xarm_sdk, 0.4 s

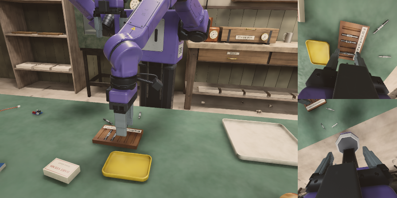R 355 -48 1036, 0 0 -100, 0 -100 0, 94. L 599 132 809, 1 0 -100, -99 -15 0, 49. Camera 1007 351 1096, -86 -31 -40, -35 94 3
right.set_servo_cartesian([355.1, -47.6, 1036.0, -180.0, 0.0, 0.0])
right.set_gripper_position(850)
left.set_servo_cartesian([599.0, 131.8, 809.2, -179.7, -0.3, -81.1])
left.set_gripper_position(444)

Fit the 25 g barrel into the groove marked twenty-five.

right.set_servo_cartesian([355.4, -47.7, 1035.9, -180.0, 0.0, 0.0])
left.set_servo_cartesian([601.1, 120.7, 796.6, -179.8, -0.3, -81.0])
left.set_gripper_position(410)
